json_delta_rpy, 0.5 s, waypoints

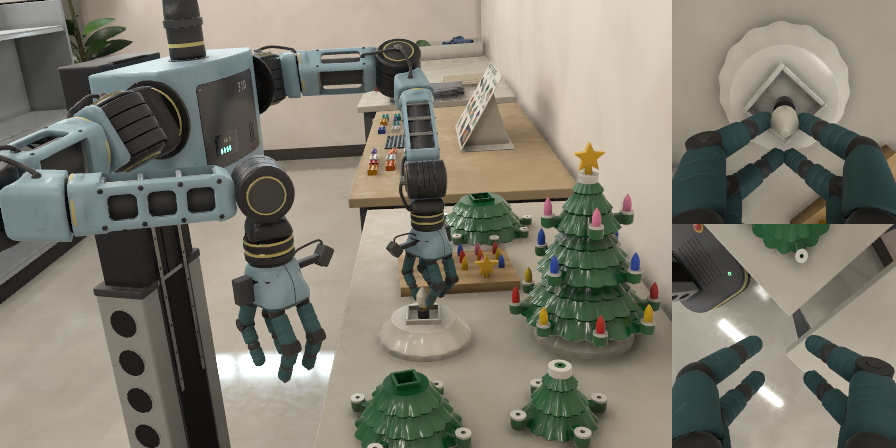R 343 -367 970, 0 0 -100, 87 -50 0, 36, tips 19 -26 131, 19 26 131, -19 26 131, -19 -26 131. L 432 88 846, 0 0 -100, -80 60 0, 18, tips 18 17 130, 19 -17 130, -19 -6 128, -19 7 128. Base. Camera 687 -1044 1406, -33 88 -33, 94 32 -9

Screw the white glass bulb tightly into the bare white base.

{"right": {"position": {"x": -0.3, "y": -0.4, "z": 0.0}, "thumb": {"thumb_x": 0.0, "thumb_y": 0.1, "thumb_z": -0.2}, "index": {"index_x": 0.0, "index_y": 0.4, "index_z": 0.1}, "middle": {"middle_x": 0.0, "middle_y": 0.3, "middle_z": 0.1}, "ring": {"ring_x": 0.0, "ring_y": -0.3, "ring_z": 0.1}}, "left": {"position": {"x": -10.8, "y": 2.4, "z": 0.6}, "rotation": {"roll": -0.2, "pitch": -0.3, "yaw": 33.5}, "grip": 0.27, "thumb": {"thumb_x": 0.0, "thumb_y": 5.6, "thumb_z": 0.0}, "index": {"index_x": 0.0, "index_y": -6.0, "index_z": 0.0}, "middle": {"middle_x": 0.0, "middle_y": -15.0, "middle_z": 1.9}, "ring": {"ring_x": 0.0, "ring_y": 14.0, "ring_z": 1.9}}, "base": {"forward": 0.0, "left": -0.1, "turn_left": 0.0}}
